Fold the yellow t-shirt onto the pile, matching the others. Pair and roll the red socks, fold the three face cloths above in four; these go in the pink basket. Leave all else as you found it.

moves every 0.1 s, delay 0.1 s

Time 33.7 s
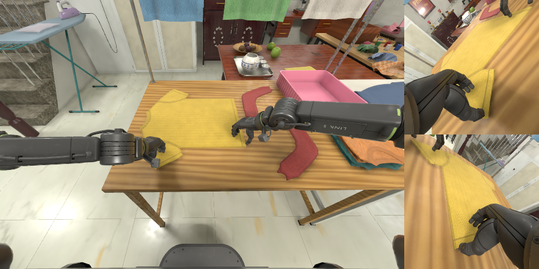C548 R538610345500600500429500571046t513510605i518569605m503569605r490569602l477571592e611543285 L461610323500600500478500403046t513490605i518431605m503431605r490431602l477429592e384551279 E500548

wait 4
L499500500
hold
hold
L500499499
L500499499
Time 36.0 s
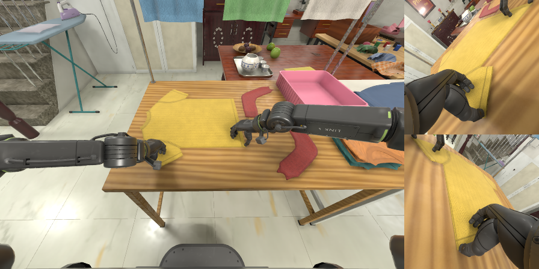C548 R537613346500600501429499570046t512509604i517568605m503568605r490569602l477571592e610545287 L461613324500600500478500402046t512490604i517431605m503431605r490431602l477429592e384553280 E500548

R500502499t501501500i501502500
Lt501501500
Rt502501500 L500501499i500500501
hold
hold
Rm500503501
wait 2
Rt500505500i500495500m500496500r500495500l500494500 Lt500495500i500505499m500505500r500505500l500506500
R499502500m500495500 L500502500
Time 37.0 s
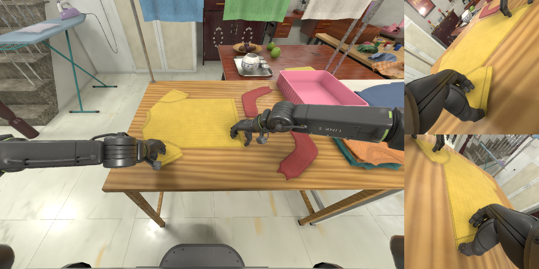C548 R537613346500600500429499570045t513510604i518568605m503568605r490569602l477570592e610545287 L461613323500600501478501402046t513490604i517432606m503431605r490431602l477430592e384553280 E500548

R498502501t499505500i500495500r500495500l500495500 L500502501t500495500m500505500r500505500l500505500
R498502501t499504500i500495500m500495500r500495500l500495500 L500502502t500496500i500505500m500505500r500505500l500505500
R498503501t500504500i500495500m500495500r500495500l500495500 L500502503t500496500m500505500r500505500l500505500
R498503501t500504500i500495500m500495500r500495500l500495500 L500502503t500496500i500504500m500505500r500505500l500505500
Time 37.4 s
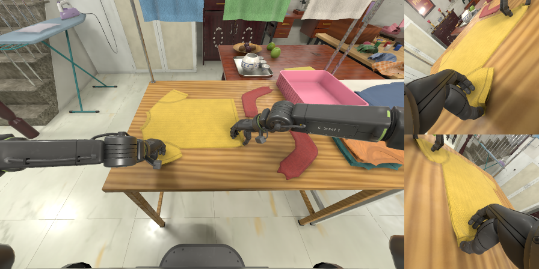C548 R537613346500600500429500570035t512515604i518563605m503563605r490562602l477563592e610545287 L461613324500600500478500402036t513486604i517437605m503437605r490438602l477437592e384553280 E500548

R498502502t500504500i500495500m500495500r500495500l500495500 L501502503t500496500i500505500m500505500r500505500l500505500
R498502502t500504500i500495500m500496500r500495500l500495500 L501501503t500495500i500505500m500505500r500505500l500505500
R498503502t500505500i500495500m500495500r500495500l500495500 L501502503t500495500m500505500r500505500l500505500
R498502501t500505500i500495500m500496500r500495500l500495500 L501502502t500495500i500505500m500505500r500505500l500505500
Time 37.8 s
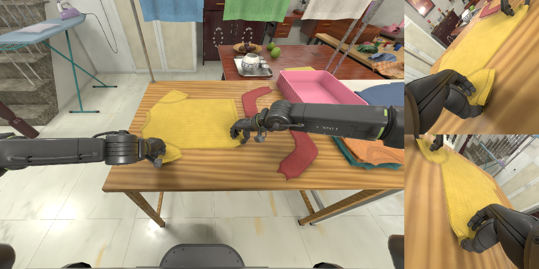C548 R536613347500600500429500570027t513518605i518558605m503557605r490556602l477556592e609545288 L461613325500600500478500402027t513482605i517442605m503443605r490444602l477444592e385553281 E500548

R498502501t500505500i500495500m500496500r500495500l500495500 L501502502t500495500i500505500m500505500r500505500l500505500
R498502501t500505500i500495500m500496500r500495500l500495500 L501502502t500494500i500505500m500505500r500505500l500505500
R498502502t500505500i500495500m500496500r500494500l500495500 L501502503t500494500i500505500m500505500r500505500l500505500
R498503502t500506500i500495500m500496500r500494500l500495500 L500501503t500494500i500505500m500505500r500505500l500505500
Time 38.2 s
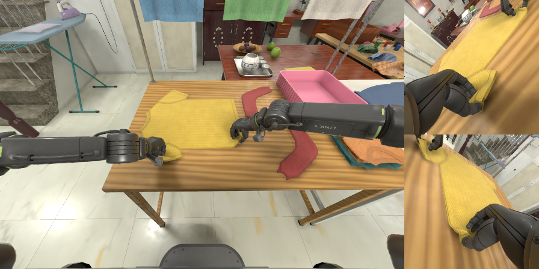C548 R535613348500600500429500570017t512523605i518552605m503553605r490550602l477550592e608545289 L462613326500600500478500402017t512478605i517447605m503448605r490450602l477450592e385553281 E500548

Rt500506500i500495500m500496500r500494500l500495500 Lt500494500i500505500m500505500r500505500l500505500
R499502501t500506500i500494500m500496500r500494500l500495500 L500502501t500494500i500505500m500505500r500506500l500505500
Rt500506500i500494500m500495500r500494500l501495500 Lt500493500i500506500m500505500r500506500l500505500
Rt500506499i500494499m500495500r500495499l501495500 Lt500493500i500506500m500505500r500506500l500505500
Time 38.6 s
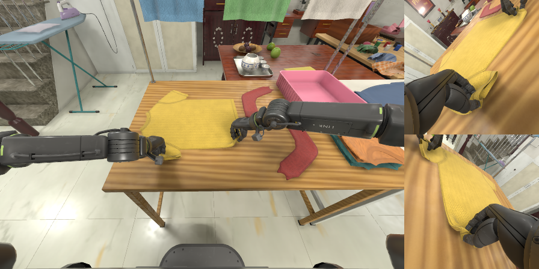C548 R535613349500600500429500570006t512529605i518547606m503548605r489543603l476544592e608545289 L462613327500600500478500402006t512472605i517453606m503454605r490457603l476456592e385553282 E500548

Rt500507499i500493498m500495500 Lt500493499i500506499m500505500
Rt500507499i500493498m500495500 L500502499t500491499i500507498m500506499
Rt500503499i500496499m500494499 Lt500494498i500505498m500505499l501501500
Rt501510497i499496498m500497498 Lt502482494i499509497m500504498
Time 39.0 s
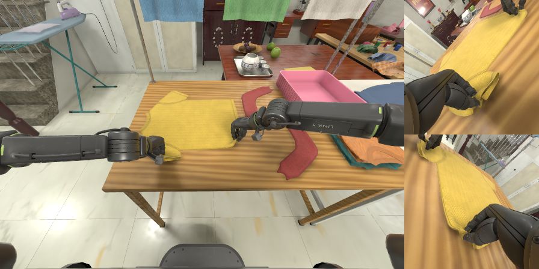C548 R535613349500600500429500570002t512530606i518544606m503544606r489539602l477540592e608545290 L462613327500600500478500402000t512470606i518456606m503457606r490461603l476460592e385553282 E500548

Rt502523492i498489496m501494497 Lt504470486i498515493m501508495
Rt504533484i498483492m501492495r500499500 L500501499t505462480i497520490m501510494
R501502499t505536481i498480491m501490495
Li497520490
hold
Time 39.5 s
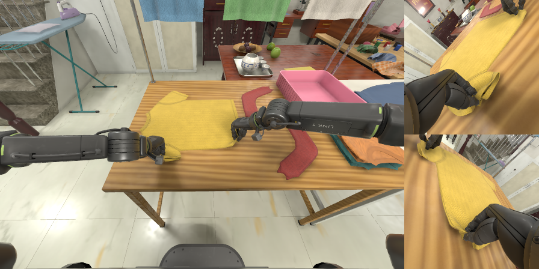C548 R535613349500600500429500570001t512531605i517544606m504544606r489539602l477540592e608545289 L462613327500600500478500402000t512467605i519457606m503457606r490461603l477460592e386553282 E500548

hold
R501499499 L499497500
R502497499 L499491502
R503493499500501500500 L499484505
R504489499 L500477507
R504487499500502500500 L500474509500499500500
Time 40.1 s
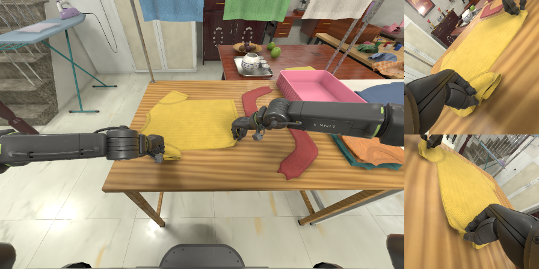C548 R535612348500600500429500570001t513531605i518544606m505544606r489539602l477540592e608545289 L462611327500600500478500402000t512467605i518456606m503457606r490461603l477460592e385552281 E500548

R504487500500503500500 L500473511500498500500
R504488501500503499500 L500474515500497500500
R503490502500504500500 L500476517500497500500
R502492502 L500480516500497500500
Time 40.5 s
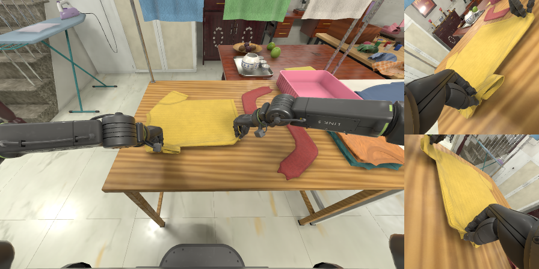C548 R536609348500600500431500572001t513531605i518544606m505544606r489539602l477540592e609543287 L462603331500600500480500402000t512467605i518456606m503457606r490461603l477460592e386548282 E500548

R502494502500503500500 L500484514500497500500
R501496501
L500494505
hold
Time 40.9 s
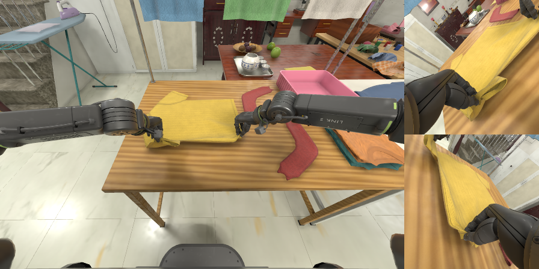C548 R537607349500600500433500574001t512531605i518544606m505544606r489539602l477540592e609542287 L462598336500600500483500402000t512467605i518456606m503457606r490461603l477460592e387546283 E500548

L500499500
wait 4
L500500499
hold
hold
R500498501500503500500 L500496502500499500500
R499497502499506499500 L500491507499498500500e504491504
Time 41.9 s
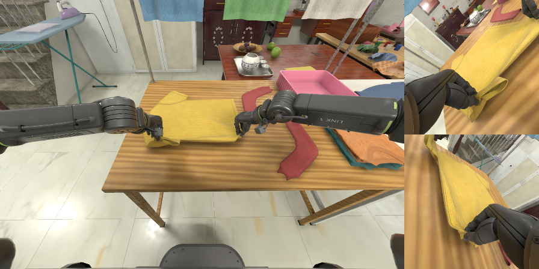C548 R537606349500600500433500574001t512531605i518544606m505544606r489539602l477540592e609542287 L462598336500600500483500401000t512467605i518456606m503457606r490461603l477460592e387546284 E500548

R499495505498511499500 L499485513498497500500e508488507
R499494507497515498500 L499481519497496501500e510488510
R499494509497517498500 L499480523496495501500e512489512
R498494509497519498500 L499481525496494501500e513490513
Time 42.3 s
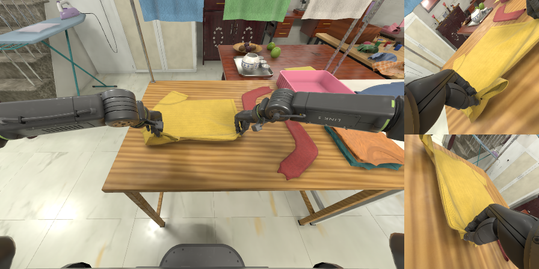C548 R537606351501600498440502580001t512531605i518544606m505544606r489539602l477540592e608541288 L461594339500600498486498401000t512467605i518456606m503457606r490461603l477460592e389543285 E500548

R498495509497519498500 L499485526496494500500e515487513
R498496509497519497500 L499489526496493500500e516484513
R498497509496519497500 L499493527496493500500e518486514
R499498510495519498500 L499497528495493501500
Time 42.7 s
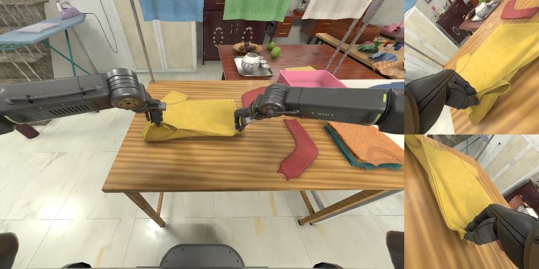C548 R536604354502600494457507590000t512531605i518544606m505545606r489539602l477540592e604539291 L461589347500600493492493401000t512467605i518456606m503457606r490461603l477460592e393539289 E500548

R499500511493520498500 L499501529494493500500
R499501511493520499500 L499505530493493500500
R499502511492520498500 L499508530492493500500e523499518
R498502510492520499500 L499510529492493500500e526495518
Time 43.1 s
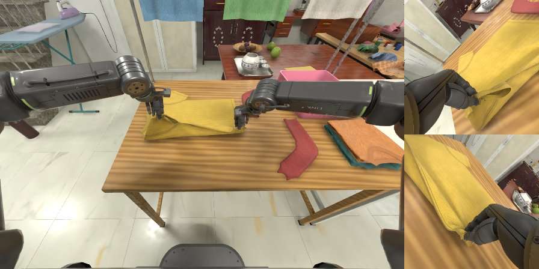C548 R536604357503599487477514596000t512531605i518544606m505545606r489539602l477540592e599538295 L461589356500599486500486401000t512467605i518456606m503457606r490461603l477460592e399537294 E500548

R498502510492519499500 L499511528493493500500e526495517
R499502509493519499500 L499511527493493500500
R500503509493518499500 L498513525494494500500
R500504508493517500500 L498516523493495500500
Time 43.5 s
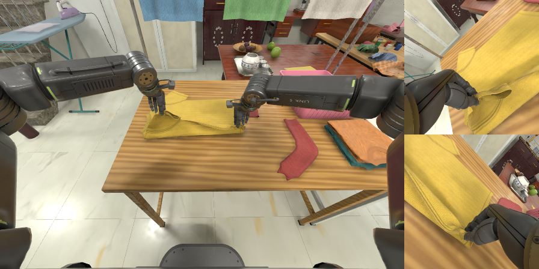C548 R535605360500597478498522597000t512531605i518544606m505545606r489539602l477540592e593538299 L461593365502597478507478403000t511467605i518456606m503457606r490461603l477460592e407536299 E500548

R500504508493516501500 L498519521494495499500
R500504507494516501500 L499521520494495499500
R500505506494516501500 L499524518494495499500
R500506505494516501500 L499525517494496499500
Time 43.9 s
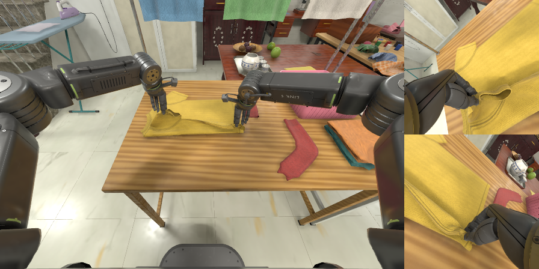C548 R535606362495596471515530594000t512531605i518543606m505545606r489539602l477540592e589539302 L460598372504595470512470405000t511467605i518456606m503457606r490461603l477460592e413540303 E500548

R500505504494514501500 L499523514495496499500
R499504503495511501500 L499519510496497499500
L500512505
L500506502499499500500
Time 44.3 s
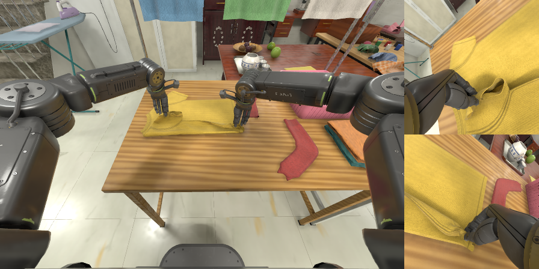C548 R535608364489593466529536589000t511531605i518543606m505545606r489539602l477540592e585540304 L460606377506593464516464408000t511467605i518456606m503457606r490461603l477460592e420545307 E500548

R500500499
hold
hold
hold
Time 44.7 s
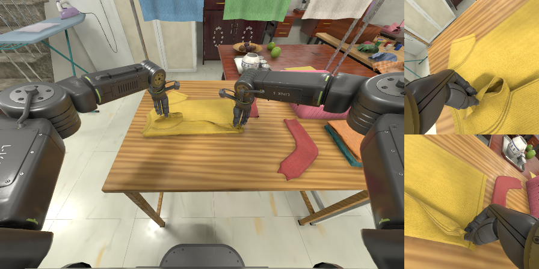C548 R535608364488593465531537587000t511531605i518543606m505545606r489539602l477540592e584540305 L460607378506593464516463409000t511467605i518456606m503457606r490461603l477460592e421547308 E500548

hold
Rt504527487i499489495m499495496r499505501l498505501 Lt504473487i498513494m500505497r499495501l498495501
Rt502504497i500507501m498509500r498517502l497516502 Lt502497497i500495500m500490500r499486502l497483502
Rt501483500i500520501m499517500r498527501l499526501 Lt502518500i501480500m500481500r499476501l499473501
Rt501476500i500521500m500520500r500525500l501523499 Lt503525500i503476499m501478499r500477500
Ri500516499m500515499r501514498l502515498 Lt501525500i501480499r501486499l502488499
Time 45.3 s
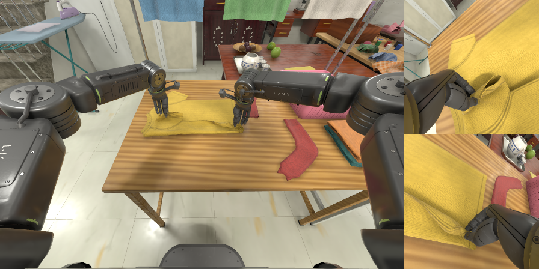C548 R535608364488593465531537587008t512531604i518551607m503553606r487554604l474554594e584541305 L460607378506593464516463409006t512468604i517450606m503448606r488448604l474445594e421547308 E500548

Rt500489499i500510498m500509499r502506498l502507498 Lt500512499i500491499m500491499r501493498l502493498
Ri500505499l501504499 Lt500503499r501495499
Lm500499500
Lt500499500
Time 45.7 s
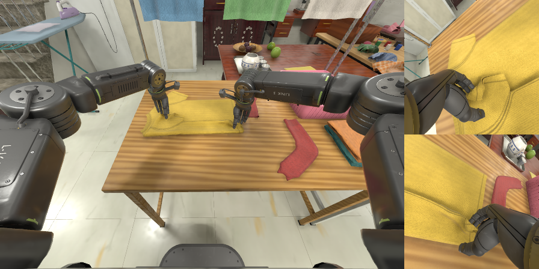C548 R535608364488593465531537587046t512510604i518568605m503568605r489568602l477570592e584540305 L460607378506593464516463409047t513491604i518431605m503432605r489433602l477431592e421547308 E500548

hold
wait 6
R502499503501500500500 L499499503501500500500
R504499508503500499500 L499499508503500501500
R506499515505500498500 L499499515505500501500
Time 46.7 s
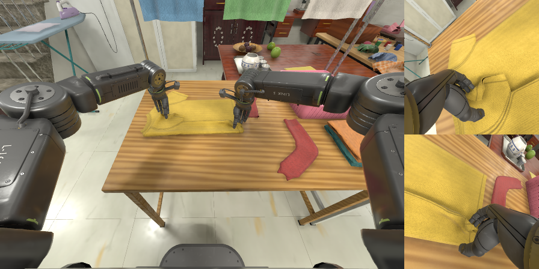C548 R535608365488593465531537588047t512510604i518569605m503569605r489569602l477571591e584541305 L460607378506593464517463408046t513490604i518431605m504432605r490431603l477429592e421547308 E500548

R507500521507500497500 L498498521508500501500
R507499523509501497500 L498497522510500502500
R507498523511501496500e490500505 L498496521511500502500
R506494522511502496500e491496503 L497493518511500502500
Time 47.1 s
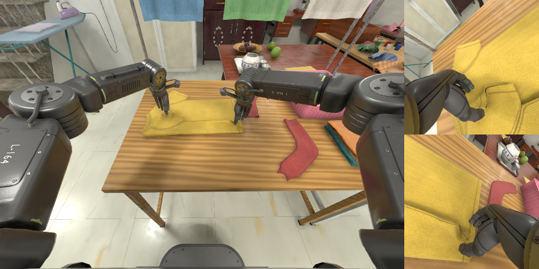C548 R537608371490596472533530590047t512510604i518569605m503569605r489569602l477571591e583541305 L459607385505596471517471406046t513490604i518431605m504432605r490431603l477429592e424547309 E500548

R505490521512503495500 L498489516512500502500
R504484519512504495500 L497482514512500502500
R503479518512504495500 L498477512513500502500
R503473516512504495500 L497471510513500502500e495484497
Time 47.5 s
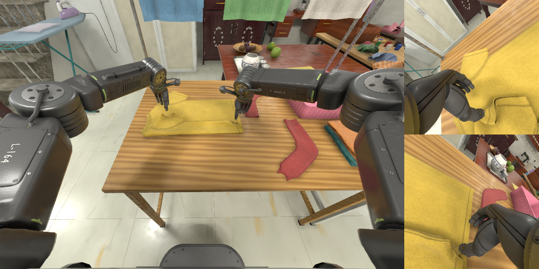C548 R539606378494599484537517592047t512510604i518569605m503569605r489569602l477571591e580540306 L458604391503599483517483403046t513490604i518431605m504432605r490431603l477429592e425547309 E500548

R503469514512504496500 L497468508513500502500
R502470511511504496500 L497468505511500502500
R500473508509503497500 L498472502509500502500
R500481505 L499480501
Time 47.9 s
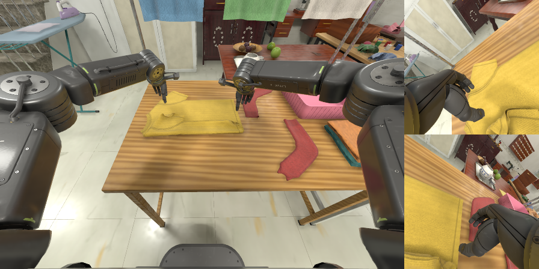C548 R540597383498600496541504591047t512510604i518569605m503569605r489569602l477571591e579535306 L457595394501600496518496402046t513490604i518431605m504432605r490431603l477429592e422541307 E500548

hold
hold
hold
hold
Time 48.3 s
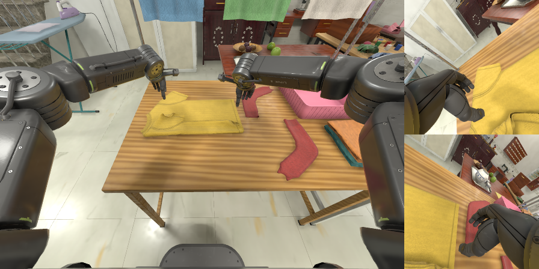C548 R540594385500600500542500591047t512510604i518569605m503569605r489569602l477571591e579533306 L457591395500600499518499402046t513490604i518431605m504432605r490431603l477429592e421539307 E500548

hold
hold
L500499498
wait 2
R499499493500501500500 L501499492
R497500487499502500500 L502499486499501500500
R495500478498504501500 L503500477498502499500
R493501472497505502500 L504502471496504499500
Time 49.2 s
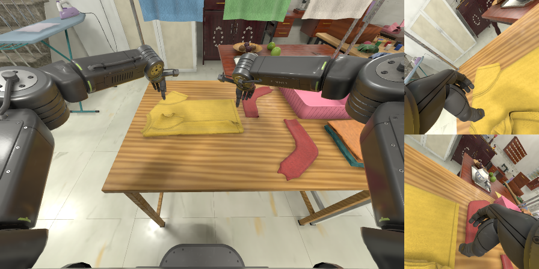C548 R540594383500600500543501590047t512510604i518569605m503569605r489569602l477571591e579533305 L457591393500600499518499402046t513490604i518431605m504432605r490431603l477429592e420539306 E500548

R492502469496506502500 L504504467496504499500
R491503468496506502500e502490496 L505506466495504499500e484496491
R490505469496506502500e498488497 L505508467495504499500
R490505470496506502500e496486497 L504509469495504499500
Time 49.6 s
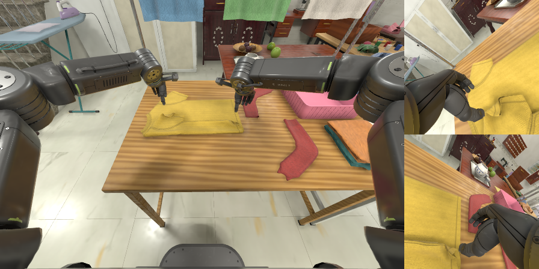C548 R537594375497600496548504588047t512510604i518569605m503569605r489569602l477571591e581531304 L459592384501600496514496401046t513490604i518431605m504432605r490431603l477429592e414538303 E500548

R489507472495506502500 L504510471495504499500
R489507474495506502500e494491499 L503512473495504500500
R489508475495506502500e491490500 L503513475495505500500
R488509477496506503500e491492501 L503513476495505500500
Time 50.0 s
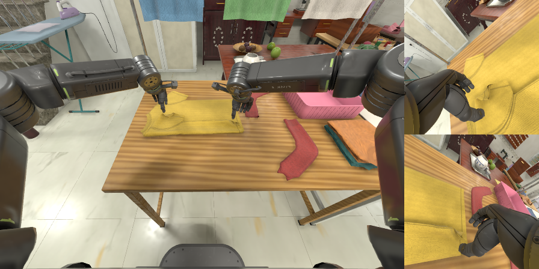C548 R534596366495600492553509584047t512510604i518569605m503569605r489569602l477571591e580527303 L460595375501600491509491401046t513490604i518431605m504432605r490431603l477429592e410537301 E500548

R486512477496506502500 L503515477496504499500
R484516478497506502500 L502517477496504499500
R484519480497506502500 L502520480497504500500
R485523483498506502500 L501522483497504500500
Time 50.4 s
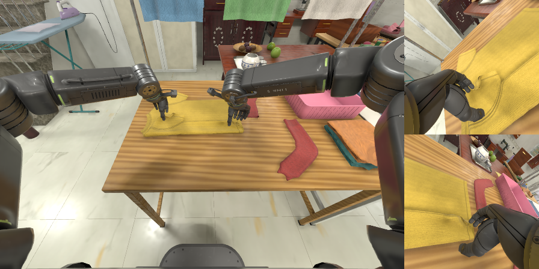C548 R530600359492599489558514580047t512510604i518569605m503569605r489569602l477571591e578525304 L461600368501599486505486401046t513490604i518431605m504432605r490431603l477429592e407538299 E500548

R491526489498505502500 L501525491
R497527497499504501500 L501525499498502500500
R504521505 L501520510
R509514511 L501513518499501500500
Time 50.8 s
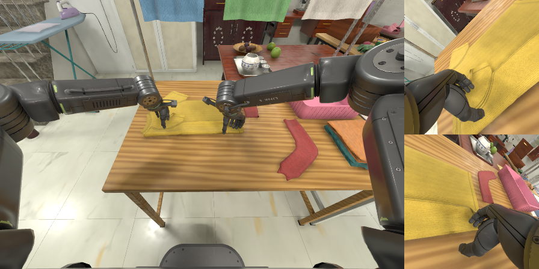C548 R526608356489599487562517576047t512510604i518569605m503569605r489569602l477571591e575529306 L461607364500599484501484401046t513490604i518431605m504432605r490431603l477429592e406542299 E500548

R514507515 L501506525
R517502518 L500502529
R517500519 L500500531
R518500519 L500500532e525505513
